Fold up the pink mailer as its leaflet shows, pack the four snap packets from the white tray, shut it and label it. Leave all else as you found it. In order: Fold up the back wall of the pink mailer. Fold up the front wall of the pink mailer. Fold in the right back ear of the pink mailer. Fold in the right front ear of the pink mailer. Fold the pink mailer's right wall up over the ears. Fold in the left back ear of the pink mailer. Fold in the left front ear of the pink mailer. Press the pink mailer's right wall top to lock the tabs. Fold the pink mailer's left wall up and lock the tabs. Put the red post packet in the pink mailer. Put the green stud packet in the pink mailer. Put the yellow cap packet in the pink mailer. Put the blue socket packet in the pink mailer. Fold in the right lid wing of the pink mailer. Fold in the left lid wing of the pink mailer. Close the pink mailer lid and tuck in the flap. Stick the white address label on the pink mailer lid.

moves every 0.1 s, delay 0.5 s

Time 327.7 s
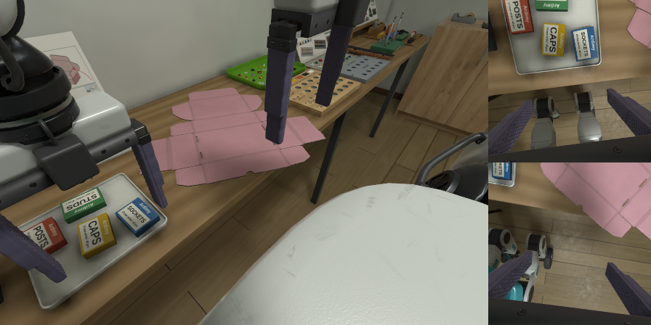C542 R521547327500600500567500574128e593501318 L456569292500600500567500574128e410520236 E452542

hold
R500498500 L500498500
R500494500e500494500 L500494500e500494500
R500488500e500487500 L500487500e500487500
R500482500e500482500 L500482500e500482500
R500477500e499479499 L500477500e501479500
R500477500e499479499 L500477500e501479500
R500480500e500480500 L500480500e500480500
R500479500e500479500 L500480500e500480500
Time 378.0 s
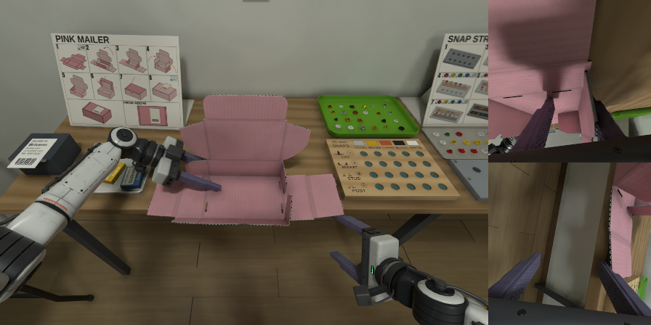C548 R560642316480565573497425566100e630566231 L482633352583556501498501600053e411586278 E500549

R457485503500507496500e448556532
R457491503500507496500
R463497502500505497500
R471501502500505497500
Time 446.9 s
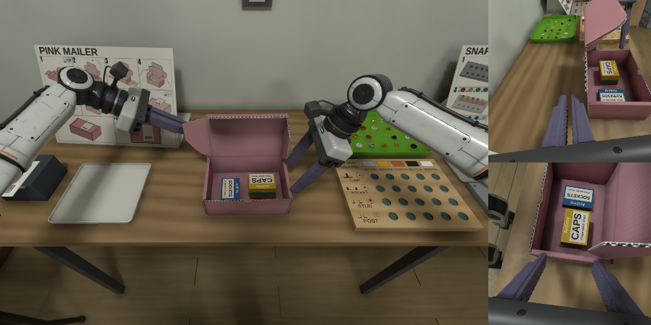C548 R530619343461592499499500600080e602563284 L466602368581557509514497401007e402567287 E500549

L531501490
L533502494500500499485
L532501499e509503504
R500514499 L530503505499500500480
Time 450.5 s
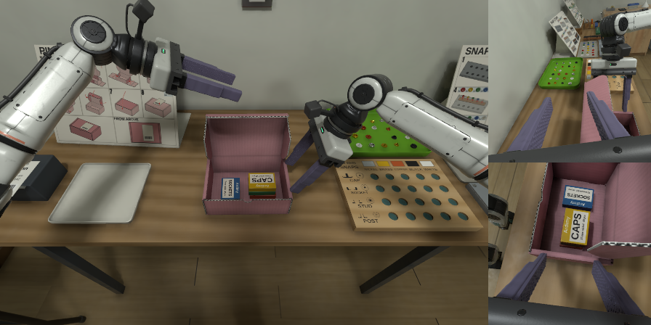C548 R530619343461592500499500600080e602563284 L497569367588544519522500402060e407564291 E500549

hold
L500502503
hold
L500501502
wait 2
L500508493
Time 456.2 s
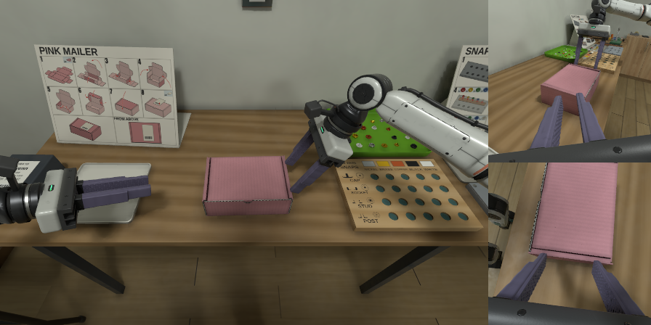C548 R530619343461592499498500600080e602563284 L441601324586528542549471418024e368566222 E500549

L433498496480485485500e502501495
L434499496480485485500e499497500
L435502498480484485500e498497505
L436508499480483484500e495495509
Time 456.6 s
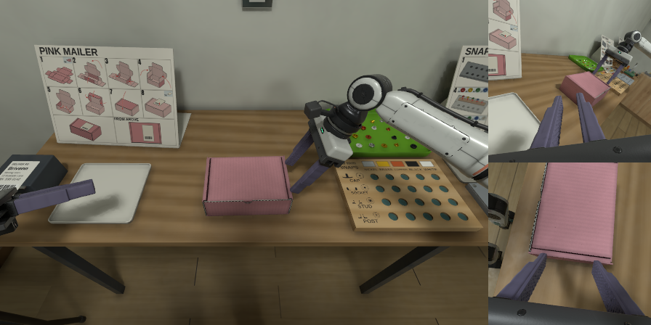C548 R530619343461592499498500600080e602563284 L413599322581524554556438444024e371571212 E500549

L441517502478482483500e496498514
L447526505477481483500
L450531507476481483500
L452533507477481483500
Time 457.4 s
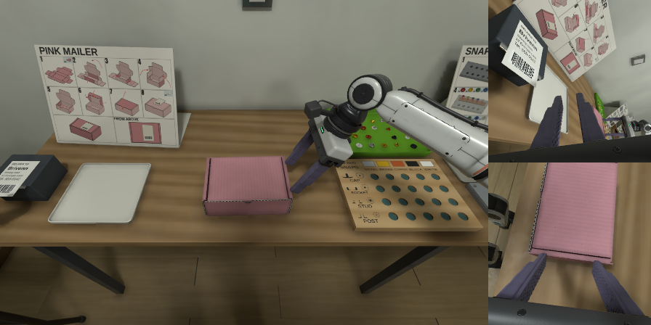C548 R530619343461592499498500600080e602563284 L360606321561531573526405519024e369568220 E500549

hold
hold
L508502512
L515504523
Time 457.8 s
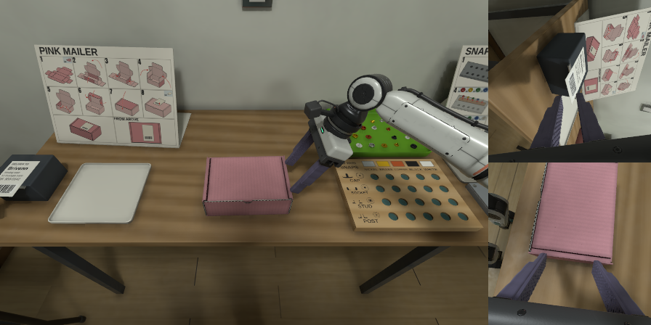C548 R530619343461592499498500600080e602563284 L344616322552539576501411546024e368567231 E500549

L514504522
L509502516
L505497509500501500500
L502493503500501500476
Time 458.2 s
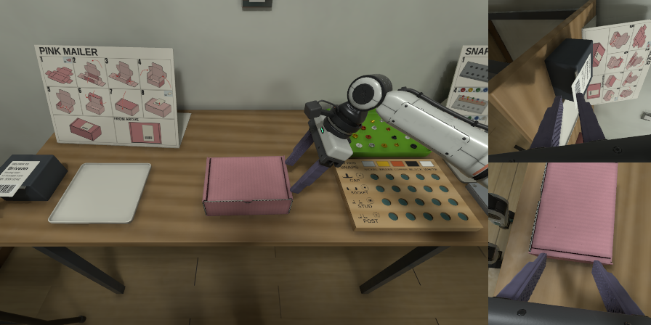C548 R530619343461592499498500600080e602563284 L344617323551540576501412547024e369568232 E500549

L500494501
hold
hold
hold
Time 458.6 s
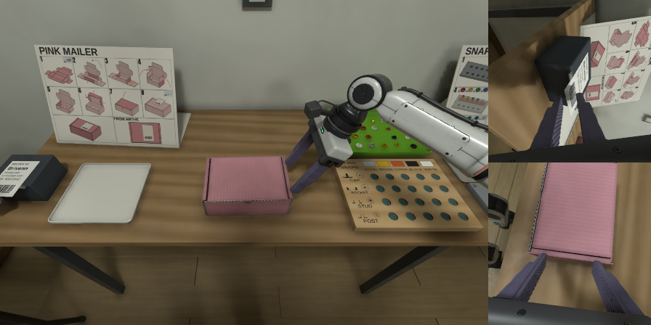C548 R530619343461592499498500600080e602563284 L350617331552540575501412547024e370569234 E500549

hold
hold
hold
L500501497
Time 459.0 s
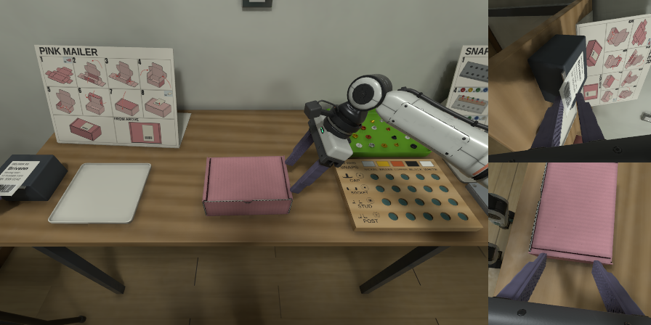C548 R530619343461592499498500600080e602563284 L350615331552540575501411546003e369568233 E500549

L500496493
L499488487
L500480485
L501476487499500500500
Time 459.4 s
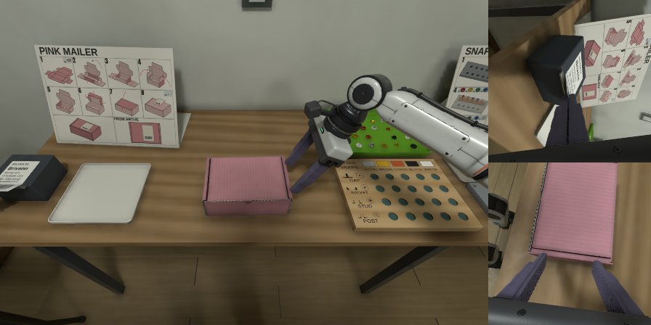C548 R530619343461592499498500600080e602563284 L350615332552539576501411546000e369568233 E500549

L505475491
L526484498501500500500e505504471
L548495502503500500500e512516465
L558499503504499500500e515517464
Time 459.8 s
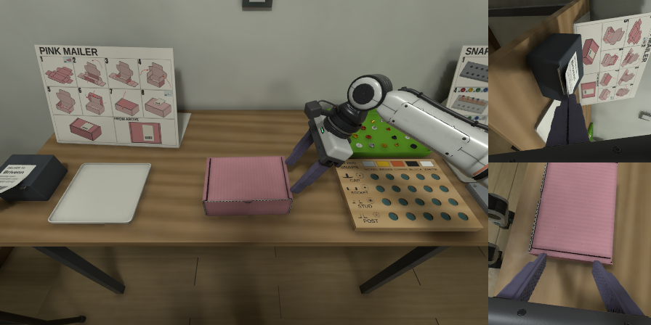C548 R530619343461592499498500600080e602563284 L350610327552540575501411546000e367565225 E500549

L562498504505499499500e515514468
L563499504505500499500
L563499504504500500500
L563499504504500500500
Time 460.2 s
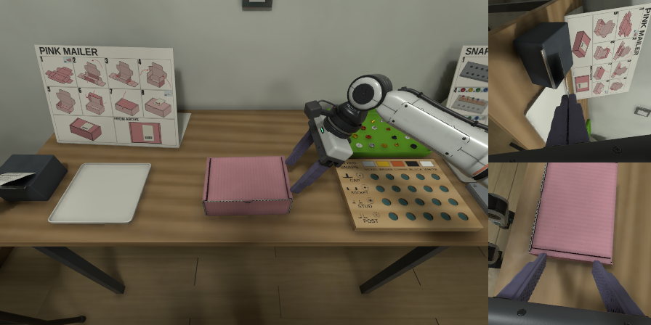C548 R530619343461592499498500600080e602563284 L360602324551540576501411545000e369565213 E500549

L563499503504500499500e507502488
L563500503504500499500
L563500504504499500500
L563500505503499500500
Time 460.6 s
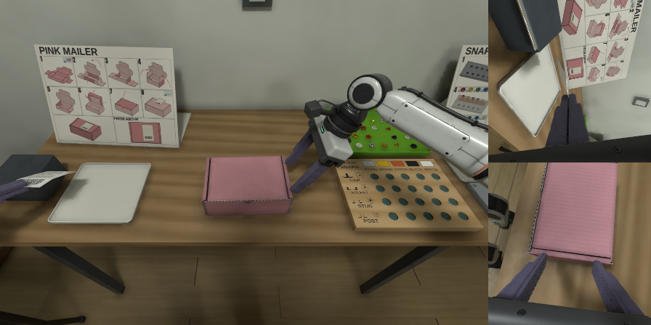C548 R530619343461592499498500600080e602563284 L387601325550535579501408540000e375570200 E500549

L562499505503500500500e474471528
L554499503503500500500e470463542
L544500502503500500500e477470546
L536503503502500500500e488487541
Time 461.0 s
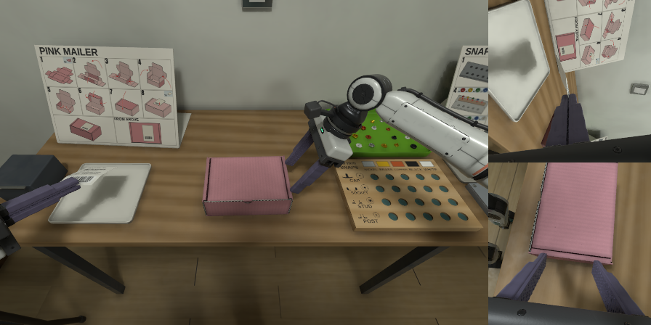C548 R530619343461592499498500600080e602563284 L415601326549529582500406534000e376570197 E500549

R501509499500500498460 L535501503502500500500e498507530
R502502499500500498460 L537501503502500501500e505522522
R503493499500500498460 L539501502502500501500e510530520
R496484502501501500460 L544501502502500500500e517539519
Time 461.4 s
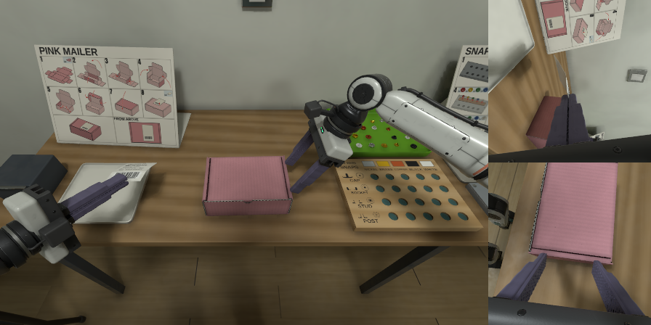C548 R530619343461592499498500600080e602563284 L438600327548525584499404529000e365557213 E500549

R481476509503504502460 L553502502502500500500e527550522
R466478514504507504460 L560504504502500500500e537555525
R455486519504509505500 L562507505e544552527
R455493519504509505500 L562509505e549546526
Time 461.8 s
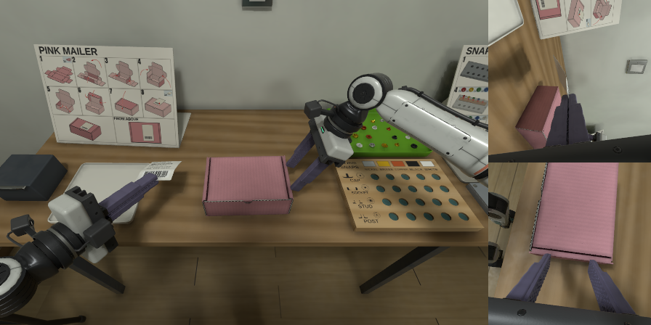C549 R531618342463593499498501600044e602562283 L455599328547522586499403525000e367565224 E500549

R462496515504508504500 L561511506e553540523
R475497510503505503500 L556510506e550531519
R489498504 L544508505500501501500e541521514
L528507503
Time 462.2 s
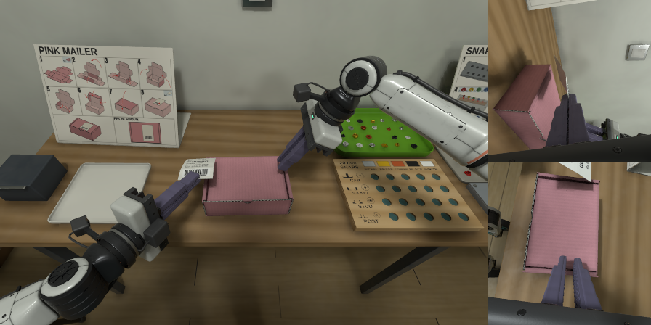C549 R518610348458591507508496600000e596561288 L480601330546519587498402522000e383588234 E500549

R500500500501500500500 L512504501
hold
L499501500
hold
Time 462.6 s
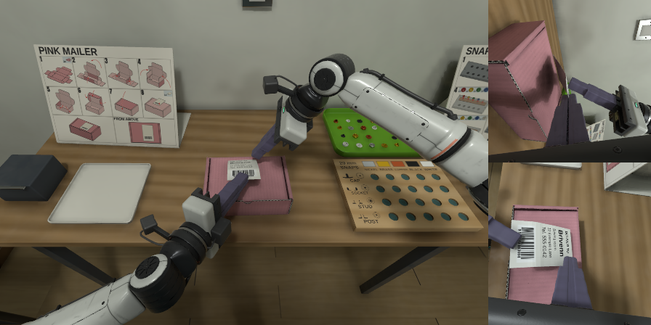C549 R506608352456589514516493598000e590562291 L504604332547519586499402522000e405602243 E500549

hold
hold
R500500499 L499500499
hold
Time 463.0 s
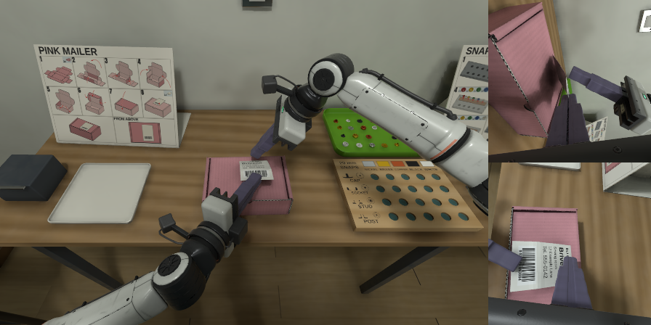C549 R506608352456588514516492598000e590562291 L507605332547519586500402522000e408604243 E500549

hold
L500500500
hold
R500501500 L500501500
R500504500 L500510499
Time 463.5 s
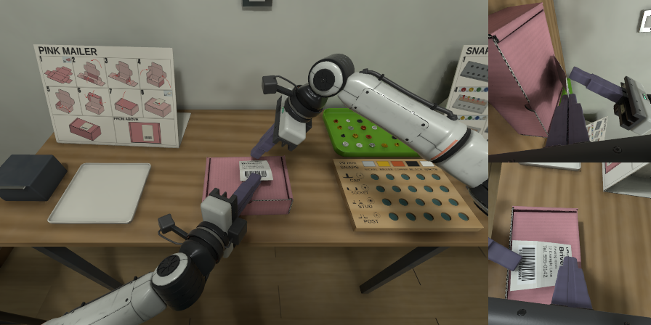C549 R506608352456588514516492598000e590562291 L507605332547519586500402522000e407604243 E500549

R500508500 L500520498
R500512500 L501520498
R500516500 L500515498
R500518500 L500509499
R500516500
R500511500
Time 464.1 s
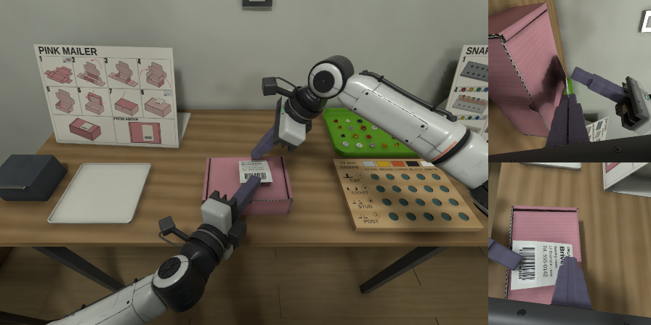C549 R506610352455588514516492598000e590562291 L507610331547519586500402522000e408604241 E500549

R500506500 L500500500499500500514
R500507500 L500501500499500500509
hold
L500500500
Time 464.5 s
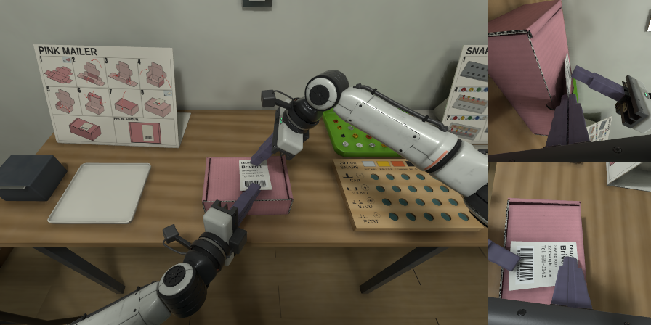C549 R506617352455588514516492598000e590565290 L507614331547519586499402522000e408605239 E500549

hold
hold
hold
hold
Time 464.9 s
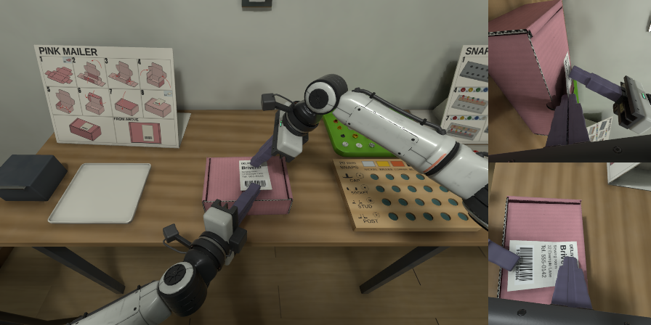C548 R506617352455588515516491598000e590566290 L507614331547520586500403523000e408605239 E500549

L499501500
L494500495
L486498488
L476497484
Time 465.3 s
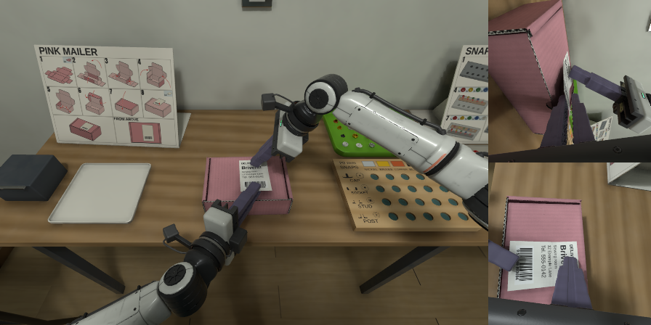C548 R506617352455588515516491598000e590566290 L507614331547520586499403523008e408605240 E500549

R500506499 L467496485
R500501498 L465493491
R500495494 L466490496
R501494482 L460485494
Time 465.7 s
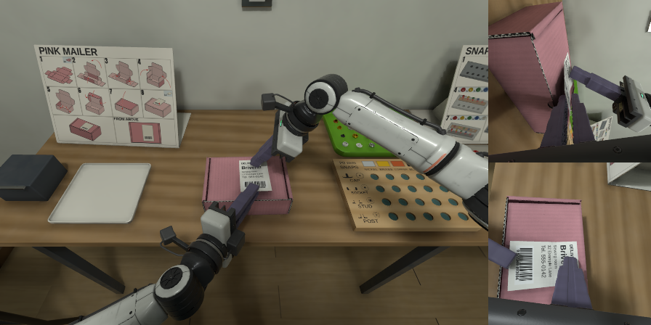C548 R506617352455588515516491598000e590566290 L504613328547520586500403523008e405604237 E500549

R501498471 L451481490501500500540
R501506476 L446478486501500500540
R500512489 L447478485500499500540
R500509498 L456481487500499500540
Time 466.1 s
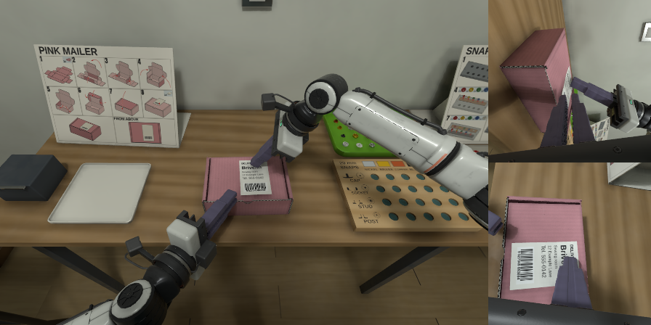C549 R506616351456588514516492598000e590565289 L489610323547520586500403523008e391596231 E500549

L468486491501500499535
R500500497 L482493496
R500494493 L494498499
R500493482
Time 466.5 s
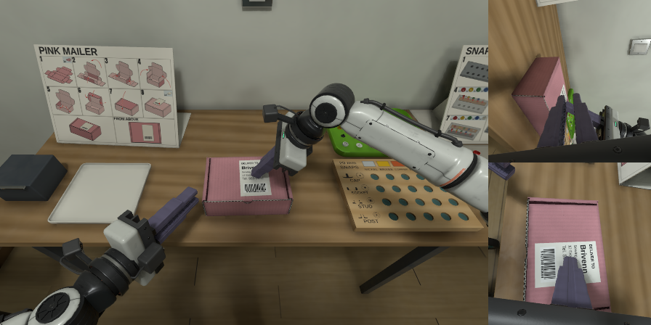C548 R507617342455588515516491598000e595568286 L467601318547520586500403523035e371573223 E500549

R501498471e514499491
R501507476
R501512490
R500509498
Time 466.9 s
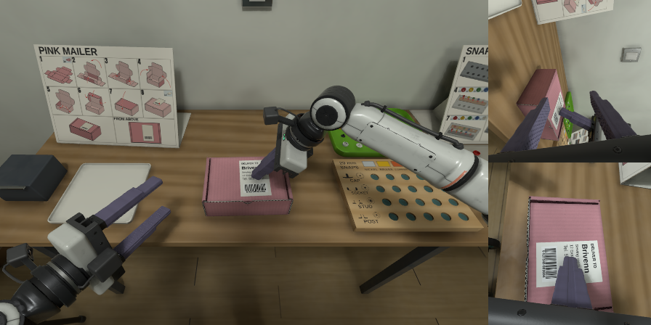C549 R507616341455588515516492598000e596567285 L458597315548519586499403523070e365558222 E500549

hold
R500506499
hold
hold
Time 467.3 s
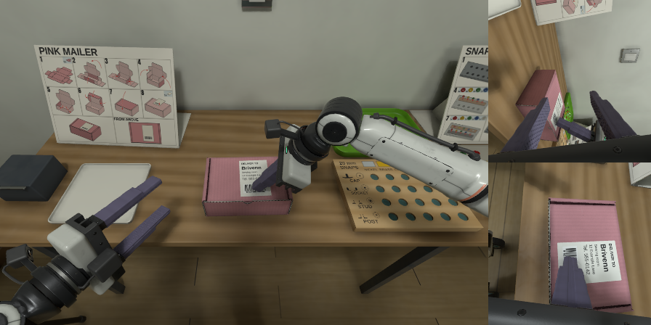C548 R507618332455588515516491598000e600568282 L458597315547519586499402522070e365559222 E500549

hold
hold
L500499501
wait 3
R500492499
R504477499
R520466499
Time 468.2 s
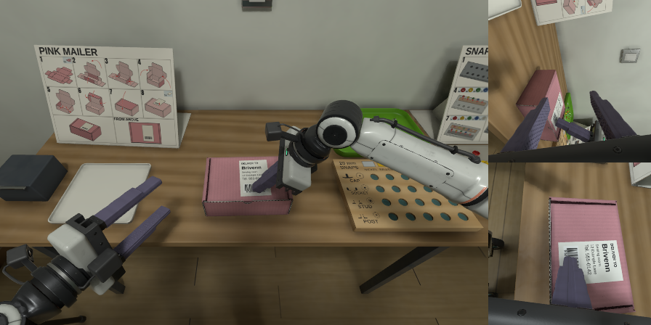C548 R507618332455588515516491598000e600568282 L458597315547519586499403522070e365559222 E500549

R539467495500500500540
R551473493500500500540
R555479493499500500540
R557482492499500500540
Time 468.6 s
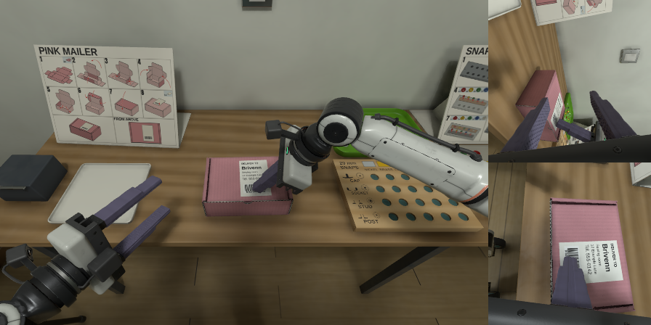C549 R508613332455588515516492598000e601566283 L458597315547519586499403522070e365558222 E500549

R556482492500500500540
R546485493500499500537
R534490495
R518495498
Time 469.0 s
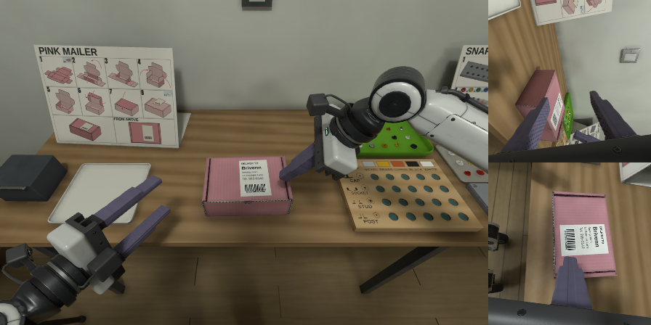C549 R528601329456588515516492598012e615559273 L458597315547519586499403522070e365558222 E500549

R506498500
hold
hold
hold
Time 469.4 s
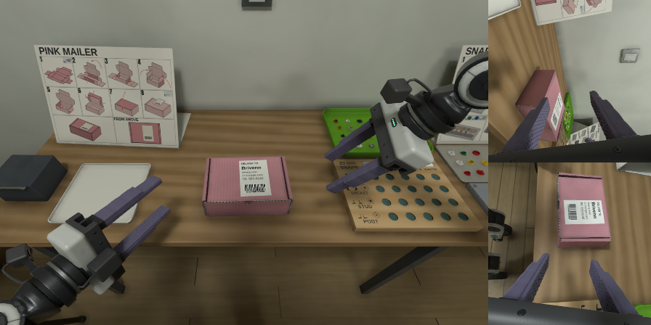C549 R548594326455588515516491598070e626553260 L458597315547519586499403522070e365558222 E500549

hold
hold
hold
hold
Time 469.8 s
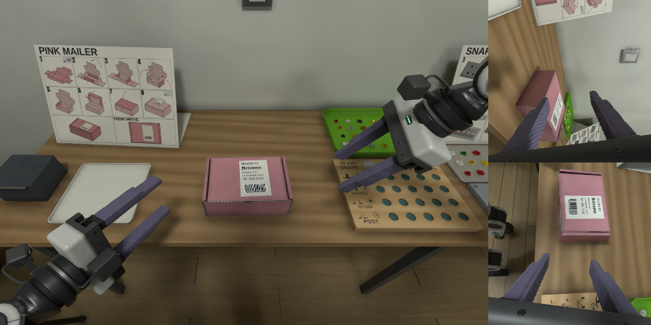C549 R550594326455588515516492598070e627552260 L458597315547519586499403522070e365558222 E500549

hold
hold
hold
hold
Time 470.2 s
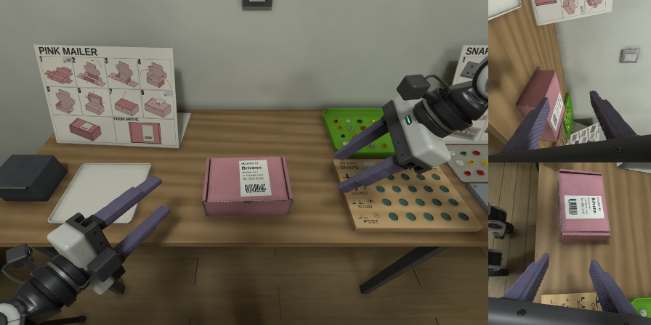C549 R550594326455588515516492598070e627552260 L458597315547519586499403522070e365558222 E500549

hold
hold
hold
hold
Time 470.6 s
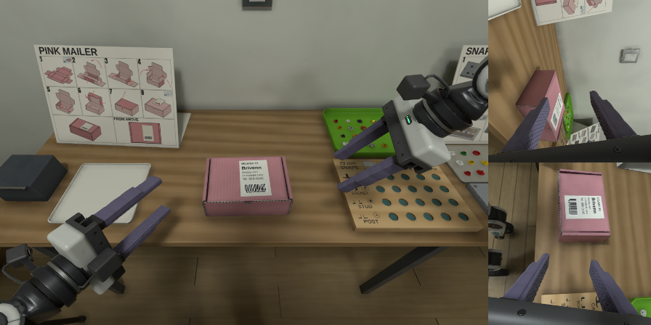C549 R550594326455588515516492598070e627552260 L458597315547519586499403522070e365558222 E500549

done
